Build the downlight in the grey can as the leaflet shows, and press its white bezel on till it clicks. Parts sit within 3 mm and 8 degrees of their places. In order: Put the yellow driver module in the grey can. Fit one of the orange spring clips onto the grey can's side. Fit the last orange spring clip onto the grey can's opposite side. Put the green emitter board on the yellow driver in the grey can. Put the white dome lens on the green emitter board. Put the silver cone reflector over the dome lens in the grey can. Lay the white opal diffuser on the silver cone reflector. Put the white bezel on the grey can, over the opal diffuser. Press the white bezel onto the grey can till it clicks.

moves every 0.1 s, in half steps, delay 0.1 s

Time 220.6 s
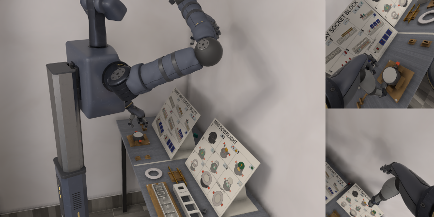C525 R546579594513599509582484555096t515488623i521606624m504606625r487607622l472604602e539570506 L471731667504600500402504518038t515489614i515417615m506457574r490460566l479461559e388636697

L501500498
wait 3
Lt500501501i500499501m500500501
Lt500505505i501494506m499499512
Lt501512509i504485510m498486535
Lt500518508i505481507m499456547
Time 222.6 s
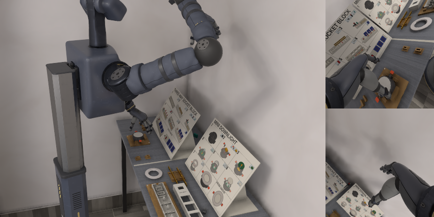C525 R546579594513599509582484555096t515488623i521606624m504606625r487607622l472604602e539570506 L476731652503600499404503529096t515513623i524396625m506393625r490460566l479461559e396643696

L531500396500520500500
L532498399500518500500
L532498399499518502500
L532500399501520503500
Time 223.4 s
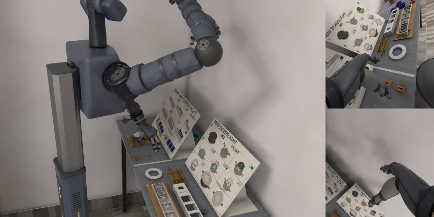C525 R546579594513599509582484555096t515488623i521606624m504606625r487607622l472604602e539570506 L490732608501600499416501555096t515512623i524396625m506393625r490460566l479461559e424664683

L532506399500518500500
L531508401502518501500
L524518417502516501500
L517526443500510500500
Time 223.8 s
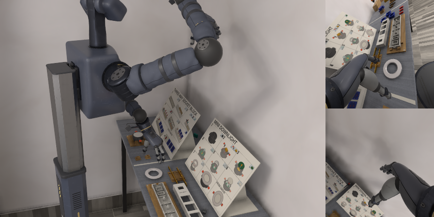C525 R546579594513599509582484555096t515488623i521606624m504606625r487607622l472604602e539570506 L496733587500600500425500566096t515512623i524396625m506393625r490460566l479461559e439670670

L508528472
L502518492498502499500
L500510500
hold
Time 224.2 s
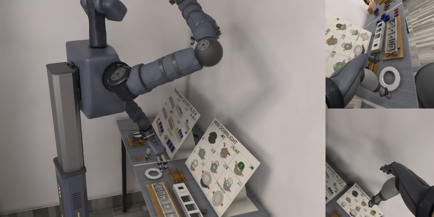C525 R546579594513599509582484555096t515488623i521606624m504606625r487607622l472604602e539570506 L498738582500600500427500569096t515512623i524396625m506393625r490460566l479461559e441672666

hold
hold
hold
hold
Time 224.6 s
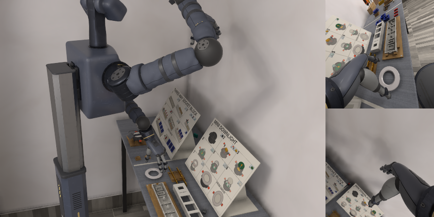C525 R546579594513599509582484555096t515488623i521606624m504606625r487607622l472604602e539570506 L498738582500600500427500569096t515512623i524396625m506393625r490460566l479461559e441672666

L497510501
L495522502
L495534502e498504495
L497540501
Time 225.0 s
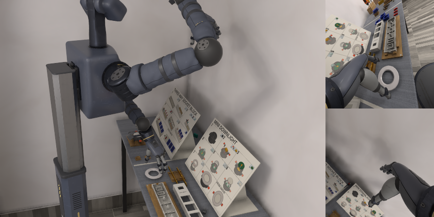C525 R546579594513599509582484555096t515488623i521606624m504606625r487607622l472604602e539570506 L497741582500600500427500569096t515512623i524396625m506393625r490460566l479461559e440673665

L499536502
L499530502
L500518500
L500508500
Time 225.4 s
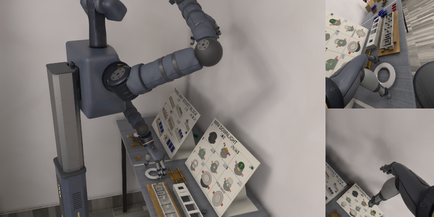C525 R546579594513599509582484555096t515488623i521606624m504606625r487607622l472604602e539570506 L497749582500600500427500569096t515512623i524396625m506393625r490460566l479461559e440675664

L501502498
hold
hold
hold
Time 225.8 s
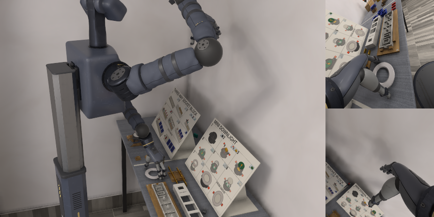C525 R546579594513599509582484555096t515488623i521606624m504606625r487607622l472604602e539570506 L497749582500600500427500569096t515512623i524396625m506393625r490460566l479461559e440675663

Lt500495501i500505500m500505500
Li500505500
Lt500496501i500503500m500505500
Lt500493500m500505500
Lm500505500
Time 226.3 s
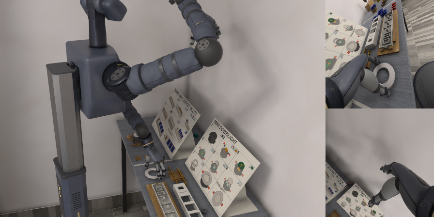C525 R546579594513599509582484555096t515488623i521606624m504606625r487607622l472604602e539570506 L497749582500600500427500569091t515508624i523404627m506399625r490460566l479461559e440675663

Lt500499500i500492498m500505500
Lm500505500
Lm500505500
Lm501505500
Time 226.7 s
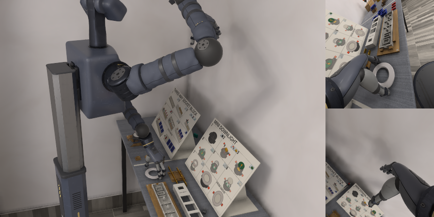C525 R546579594513599509582484555096t515488623i521606624m504606625r487607622l472604602e539570506 L497749582500600500427500569091t515507624i523397625m506405625r490460566l479461559e440675663

Lt500493501i500501500m500501500
Lt500486502i500504501m500502500r500500498l500500498
Lt500481502i500506502m500506500r500500497l501500497
L500498500t500485502m500509500
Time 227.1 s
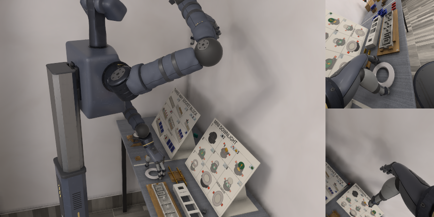C525 R546579594513599509582484555096t515488623i521606624m504606625r487607622l472604602e539570506 L497749582500600500427500569085t516502625i523400626m506403625r490460564l479461558e440675663

L500496500i500504501m500512500r500500497l501499497
L499490502i500504501m500513500r500500497
L497480501t499487501l500500498
L498474499r500500497l500500498
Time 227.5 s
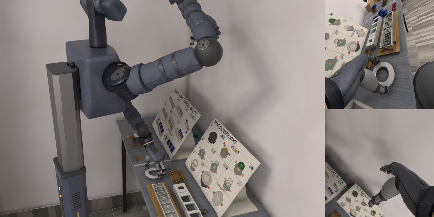C525 R546579594513599509582484555096t515488623i521606624m504606625r487607622l472604602e539570506 L497747582500600500427500569084t516502625i524402627m506404625r490460561l479460555e440674664

L500474500
L502474501m500511500r500499497l500499498
L500478500
L500484500
